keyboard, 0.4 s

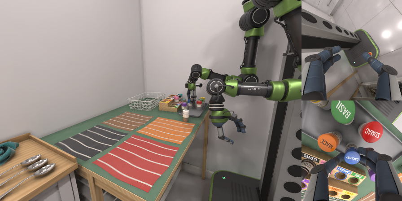R 298 276 1045, 0 100 0, 14 0 -99, 30, tips 0 -24 145, 12 21 146, -12 24 147. L 368 319 568, 63 77 -8, -75 58 -33, 53, tips 0 35 146, 12 -34 146, -12 -34 146. Base. Camera 1127, -1 25 97, 100 4 0

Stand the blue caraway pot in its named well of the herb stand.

R> a4 r41 w1 x15
